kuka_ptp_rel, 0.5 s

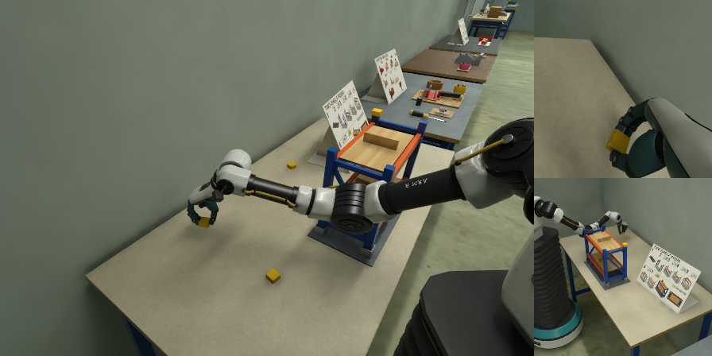R joints 34 29 65 24 -65 0, 583 -494 73, -1 -1 -100, 98 -22 -1, 23, tips 15 28 124, 24 67 125, 6 66 125, -10 42 56, -22 42 51. Torso joints 423. Base. Camera 421 189 679, -3 -83 -56, -100 3 0

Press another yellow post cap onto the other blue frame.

PTP_REL {A1 6.22, A2 0.03, A3 10.71, A4 -10.14, A5 -11.68, A6 -0.31}
GRIP(8.7)
